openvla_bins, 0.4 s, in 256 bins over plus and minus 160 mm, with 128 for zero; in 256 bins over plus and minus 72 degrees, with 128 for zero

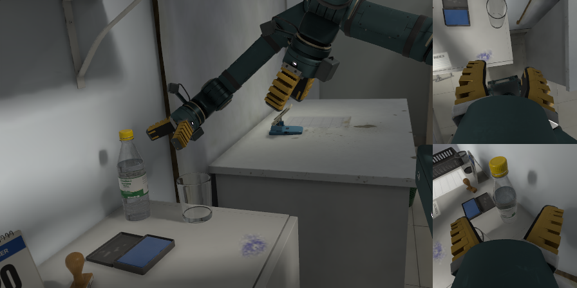R -134 -8 974, -69 62 -38, -59 -18 78, 87. L 132 -87 757, -29 76 57, 62 -30 72, 57. Camera 427, -8 -96 -28

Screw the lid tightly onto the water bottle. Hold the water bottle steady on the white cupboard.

129 127 128 128 128 128 255 128 128 128 128 128 128 164
